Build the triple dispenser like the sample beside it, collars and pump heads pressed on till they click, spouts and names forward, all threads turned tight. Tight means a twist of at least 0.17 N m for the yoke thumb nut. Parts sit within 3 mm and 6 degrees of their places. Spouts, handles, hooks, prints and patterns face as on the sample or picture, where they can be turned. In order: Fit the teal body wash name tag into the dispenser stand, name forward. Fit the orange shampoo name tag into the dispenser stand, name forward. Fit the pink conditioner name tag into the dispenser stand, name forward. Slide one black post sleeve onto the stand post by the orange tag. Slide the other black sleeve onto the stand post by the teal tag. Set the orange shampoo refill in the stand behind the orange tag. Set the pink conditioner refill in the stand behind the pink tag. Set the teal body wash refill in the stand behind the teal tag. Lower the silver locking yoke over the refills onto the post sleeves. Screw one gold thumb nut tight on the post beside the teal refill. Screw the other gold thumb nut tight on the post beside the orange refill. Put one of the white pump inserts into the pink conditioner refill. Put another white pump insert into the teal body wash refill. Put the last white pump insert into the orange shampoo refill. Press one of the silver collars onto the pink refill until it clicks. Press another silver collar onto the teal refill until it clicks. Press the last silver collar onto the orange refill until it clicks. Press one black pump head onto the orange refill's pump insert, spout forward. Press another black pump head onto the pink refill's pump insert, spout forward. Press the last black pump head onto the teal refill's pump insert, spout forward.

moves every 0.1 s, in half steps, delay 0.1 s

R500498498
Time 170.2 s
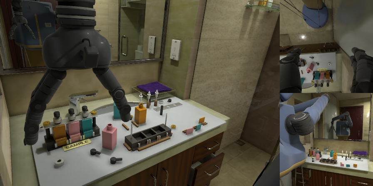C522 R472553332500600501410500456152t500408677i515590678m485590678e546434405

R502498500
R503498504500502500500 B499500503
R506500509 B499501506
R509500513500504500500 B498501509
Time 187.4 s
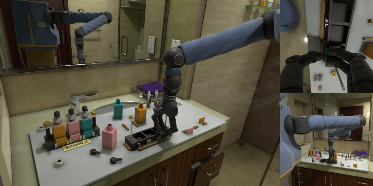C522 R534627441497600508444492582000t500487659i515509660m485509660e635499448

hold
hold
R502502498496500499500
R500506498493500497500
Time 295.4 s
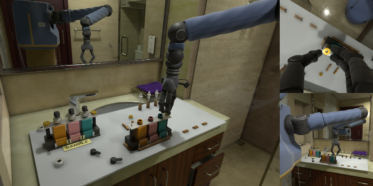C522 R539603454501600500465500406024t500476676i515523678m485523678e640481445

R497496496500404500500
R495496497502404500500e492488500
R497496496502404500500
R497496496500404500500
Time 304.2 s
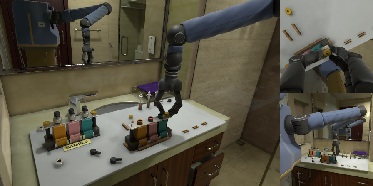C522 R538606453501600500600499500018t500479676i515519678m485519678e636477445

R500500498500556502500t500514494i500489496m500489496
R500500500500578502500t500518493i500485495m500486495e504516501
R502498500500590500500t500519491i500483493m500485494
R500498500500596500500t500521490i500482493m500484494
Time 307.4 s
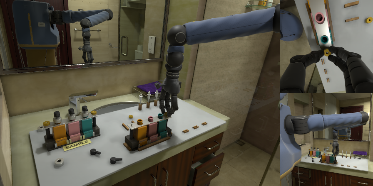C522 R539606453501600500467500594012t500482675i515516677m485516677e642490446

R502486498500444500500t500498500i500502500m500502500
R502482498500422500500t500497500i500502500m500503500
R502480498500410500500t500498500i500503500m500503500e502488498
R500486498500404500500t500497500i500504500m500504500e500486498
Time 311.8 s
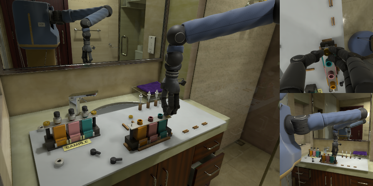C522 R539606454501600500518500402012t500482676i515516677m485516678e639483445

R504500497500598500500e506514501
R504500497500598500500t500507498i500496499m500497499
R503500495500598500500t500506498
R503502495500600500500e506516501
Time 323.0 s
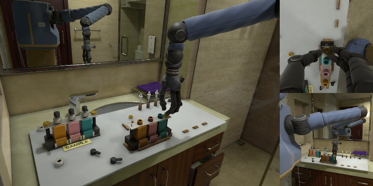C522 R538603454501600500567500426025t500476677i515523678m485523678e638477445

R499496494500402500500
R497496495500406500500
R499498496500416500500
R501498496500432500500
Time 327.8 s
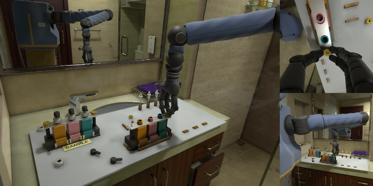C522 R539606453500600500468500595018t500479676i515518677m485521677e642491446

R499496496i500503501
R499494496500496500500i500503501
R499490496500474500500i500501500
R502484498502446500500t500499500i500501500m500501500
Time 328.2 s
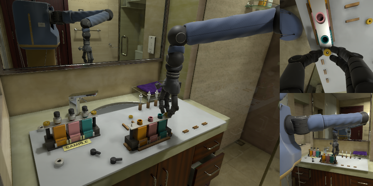C522 R539606453500600500461500592021t500478676i515521678m485521677e642491446

R502482498502422500500t500498500i500501500e500486498
R502482498500408500500t500498501m500501501e500484498
R500488498500404498500i500502501e498490500
R500492500500402500500e502496500
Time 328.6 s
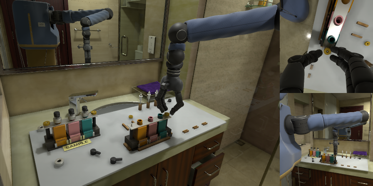C522 R539603453500600500414500551024t500476677i515522678m485523678e642488445

R500496500500404500500e502496500
R502498500502404500500
R500498498502402500500e496492499
R500496498500402500500
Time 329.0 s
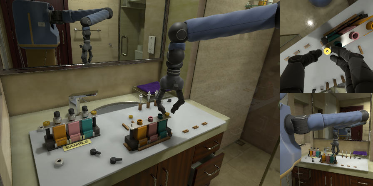C522 R540603453500600501401500484025t500476677i515523678m485523678e642486445

R498494500500402500500
R500498500502404500500e498496500
R498498500502402500500
R498496498500404500500e492490500
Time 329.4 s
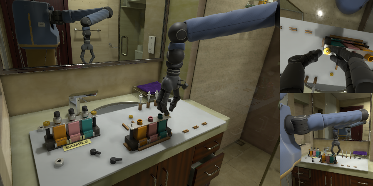C522 R539603454500600501436501423025t500476677i515523678m485523678e641485445

R497498496500404500500
R498496498502402500500
R497496496502402500500e496494501
R497496496500404500500
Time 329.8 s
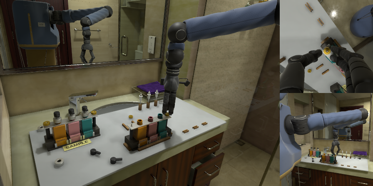C522 R539603454500600501501501400025t500476677i515523678m485523678e640483445

R497498496500404500500e494488499
R497498496500404500500
R497494496502402500500
R499496494502404500500e496490499
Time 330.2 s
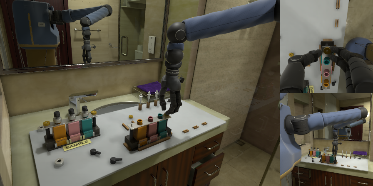C522 R538603454501600500566500425025t500476677i515523678m485523678e639480445

R499498494500402500500
R499496494500406500500
R499496496500416500500e496490499
R499496496500430500500
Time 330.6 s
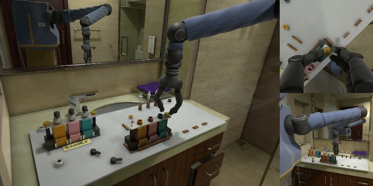C522 R538603453501600500598499483025t500476677i515523678m485523678e638477445

R499496496500458500500
hold
hold
hold
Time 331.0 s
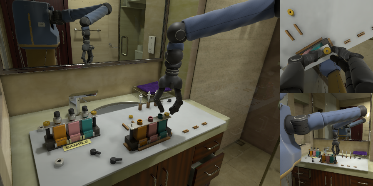C522 R538603453501600500600499501025t500476677i515523678m485523678e638477444

R500510498
R500524498
R500522498
R499510496
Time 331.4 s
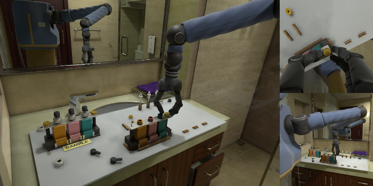C522 R538607453501600500600499501025t500476677i515523678m485523678e637478445

R499500496
Rt500499500m500501500
hold
hold
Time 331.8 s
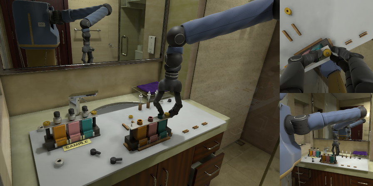C522 R538607453501600500600499501024t500476676i515523678m485523678e637479445

Rt500504500i500494500m500495500
R499496496
Rt500505500i500494500
Rt500505500i500499499m500495500
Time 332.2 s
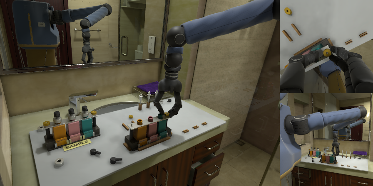C522 R538607453501600500600499501018t500479677i515519679m485519678e637479445

Rt500506498i500494497m500495498
Rt500517493i500485494m500487495
Rt500526487i500477491m500479491
Rt500520490i500482493m500484493
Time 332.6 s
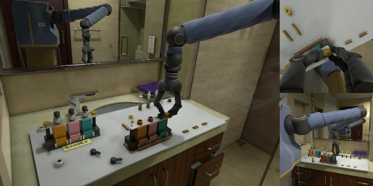C522 R538607453501600500600499501014t500481676i515518678m485517678e637479445

R500496498502502500500t500520490i500482493m500484493
R500496498502518500500t500520491
R500496498500538500500m500484494
R502496500500554500500e504508501
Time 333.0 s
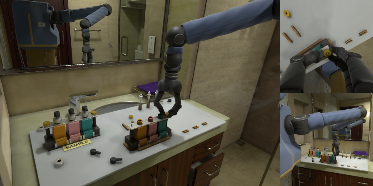C522 R538607453501600501599499487013t500482676i515518678m485517678e637479445

R502496500500562500500t500522490i500481492m500483493
R502496498500560500500t500523489i500480492m500481492
R500496498500550500500t500526487i500478491m500479491
R500496498500528500500i500477491
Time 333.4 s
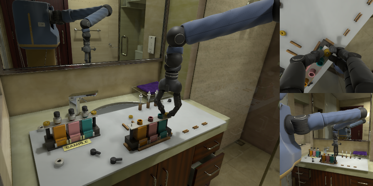C522 R538607454501600500586500449013t500482676i515517678m485517678e638481445

Rt500528486i500476490m500477490
R499496496500502500500
hold
hold
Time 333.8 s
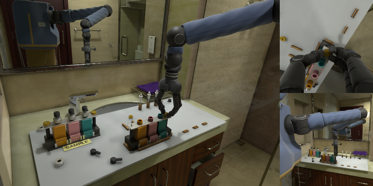C522 R538607454501600500584500445012t500482676i515516678m485516678e638481445

hold
R500496498502512500500e500498500
R502496498502524500500
R502496498500530500500
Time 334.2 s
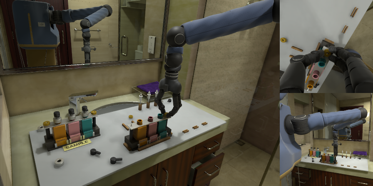C522 R538607454501600501579500439012t500482676i515516678m485517678e638481445

R500496498500528500500
R500496498500518500500
hold
hold
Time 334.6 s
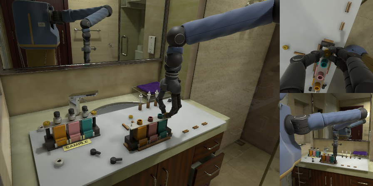C522 R538607454501600501570500429012t500482675i515516678m485516678e638482445

Rt500522490i500483493m500482493
Rt500508497i500494498m500494498
Rt500499500i500501500m500501500
Rt500498500i500502500m500502500
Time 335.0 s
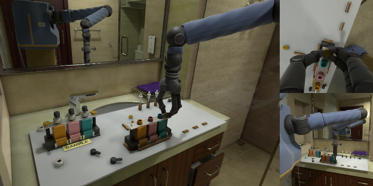C522 R538607454501600501570500429015t500481676i515517678m485518678e638482445

Rt500497500i500503500m500502500
Rt500496500i500504500m500503500
Rt500495500i500507499m500505499
Ri500506500m500505500
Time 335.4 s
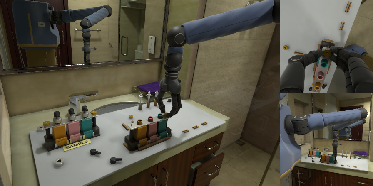C522 R538607454501600501570500429023t500476676i515522678m485522678e638482445

Ri500503500m500503500
hold
hold
hold
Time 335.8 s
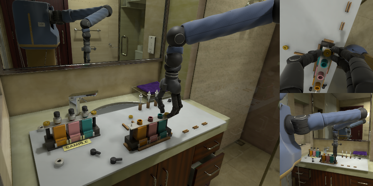C522 R538607454501600501570500429028t500474676i515525678m485525678e638482445

hold
hold
R499488496500474500500t500501500i500498500m500499500
R499482496500446500500t500508498i500493498m500494498e504488497
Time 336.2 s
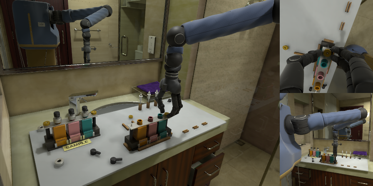C522 R538606454501600501575500433028t500474676i515524678m485524678e638481445

R499478494500424500500t500503499i500497499m500497499e499482496
R499478494500416500500t500509497i500493498m500492498e499482496
R499484494500420500500t500497501i500503501m500502501e500490498
R499492496500434500500t500496502e500496500
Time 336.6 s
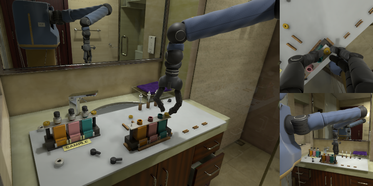C522 R538603453500600500599500484015t500481674i515519676m485519676e638477445

R501498496502460500500e500500500
Rm500502501
hold
hold
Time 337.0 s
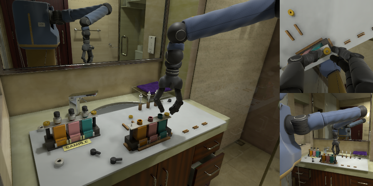C522 R538603453500600501600500502025t500476676i515523678m485523678e638477444

R499510496
R499524496
R500522498498500498500
R500510498
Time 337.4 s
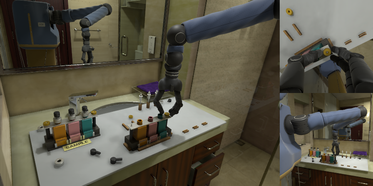C522 R538607453501600500600499501025t500476676i515523678m485523678e637479445

hold
hold
Rt500504500i500496500m500495500
R499496496
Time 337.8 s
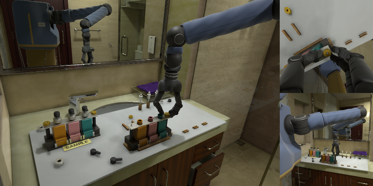C522 R538607453501600500600499501023t500477676i515523678m485522678e636479445

Rt500504500i500496500m500495500
R500496498t500504500i500496500m500495500
Rt500499500i500501500m500495500
Rt500505498i500496499m500495498
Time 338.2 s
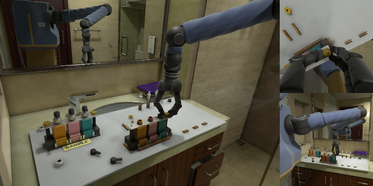C522 R538607453501600500600499501017t500479677i515519678m485518679e637479445

Rt500517492i500487495m500487494
Rt500523490i500483494m500484493
R500496498502504500500t500521491i500485494
R500496498502520500500t500523490i500483493m500483493
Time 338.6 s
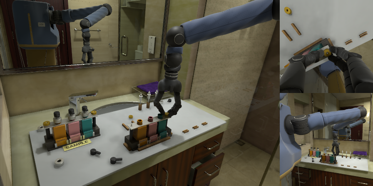C522 R538607453501600500600499500012t500482675i515517677m485516678e636479445

R502496498500538500500t500525488i500481492m500480491e506508501
R502496498500552500500t500527486i500479491m500478490
R502496498500560500500e506508501
R502496498500560500500t500528486i500479491m500477490
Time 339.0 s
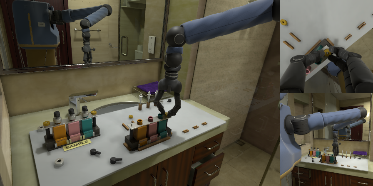C522 R538607454501600500594499466011t500483675i515516677m485516677e637480445

R500496498500550500500
R499496496500530500500
hold
hold
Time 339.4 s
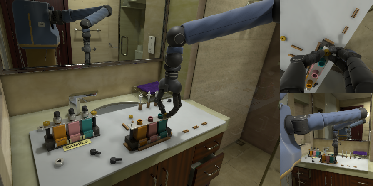C522 R538607454500600500584500445010t500483675i515516677m485516678e638481445

R501496496500512500500
R501496496500524500500
R502496498500528500500e500502500
R502496498500528500500
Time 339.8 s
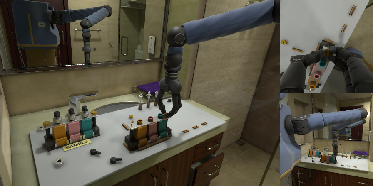C522 R538607454500600500576500435010t500483675i515516677m485516678e638481445

R499496496500518500500
hold
R499496496500502498500
hold
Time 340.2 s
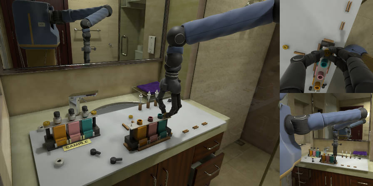C522 R538607454500600500570500429010t500483675i515516677m485516678e638481445

hold
hold
hold
hold
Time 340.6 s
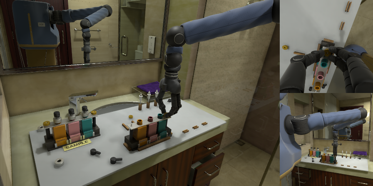C522 R538607454501600500570499429010t500483675i515516677m485516678e638481445

Rt500522490i500483493m500481492
Rt500509497i500493498m500493498
Rt500499500i500501500m500501500
Rt500498500i500502500m500502500
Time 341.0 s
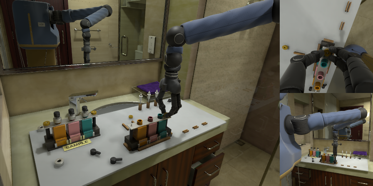C522 R538607454501600500570499429013t500482676i515517678m485517678e638481445

Rt500498499i500503499m500503499
Rt500497499i500504499m500503499
Rt500495500i500506500m500506500
Rt500495501i500506501
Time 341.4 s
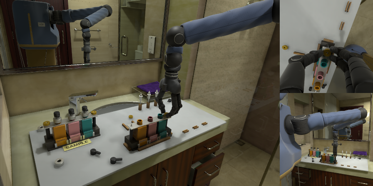C522 R538607454501600500570499429021t500478675i515521677m485521677e638481446

Ri500503501
hold
R502494498
hold
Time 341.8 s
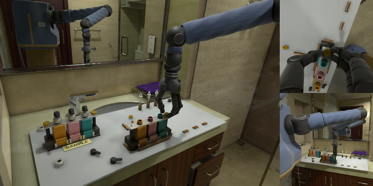C522 R538607454501600500570499429027t500475676i515524678m485524678e638481445

hold
hold
R499490496500474500500t500501500i500499500m500499500
R497482496500446500500t500506498i500495499m500495499
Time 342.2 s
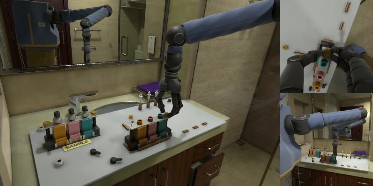C522 R538606454501600500575499434027t500475676i515524678m485524678e638481445

R497478495502426502500t500502500i500498500m500498500e499484496
R499480494500416500500t500508498i500494499m500494499
R501488494500420500500t500498502i500501501m500502501
R499494496500434500500t500497501
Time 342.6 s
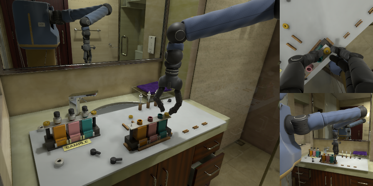C522 R538603453501600500599499484017t500480675i515520677m485520677e638478445

R500498498500462500500
hold
Ri500501500
hold
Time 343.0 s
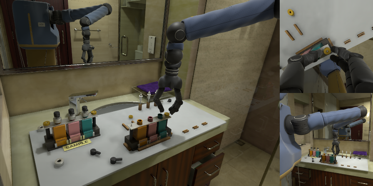C522 R538603453501600500600499501024t500476676i515522678m485523678e638477445

R501498496
R501510496
R501522496e495508503
R499520496
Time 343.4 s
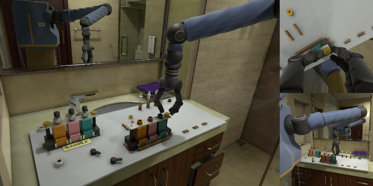C522 R538606453501600500600499501025t500476676i515523678m485523678e637478445

R500510498
hold
hold
R500498498t500504500i500495500m500495500
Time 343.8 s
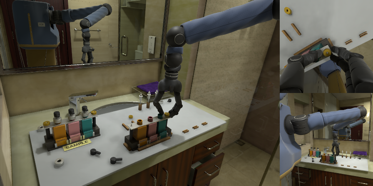C522 R538607453501600500600499501025t500476676i515523678m485523678e637478445

R500496498
Rt500505500i500495500m500495500
Rt500504500i500494500m500495500
Rt500499500i500494500m500498500
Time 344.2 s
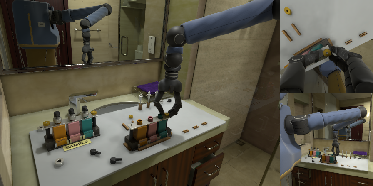C522 R538607453501600500600499501016t500480677i515518679m485518678e637478445

Rt500505498i500495498m500495498
Rt500517492i500487494m500487494
Rt500527487i500480490m500480491
Rt500521491i500484493m500485494
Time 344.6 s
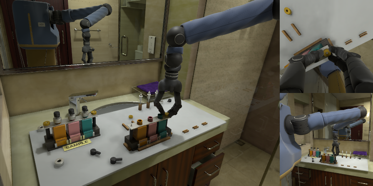C522 R538607453501600500600499501012t500482675i515516678m485516677e637478445

Rt500522491i500483493m500484494
R499494496t500524489i500481492m500482493
Rt500527487i500478490m500480491
R499494496t500528485i500477489m500478490
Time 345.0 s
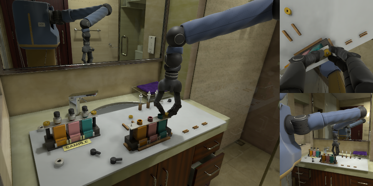C522 R538607453501600500600499501011t500482675i515516678m485516677e637478445

hold
hold
R501494496502518500500
R502494498502538500500
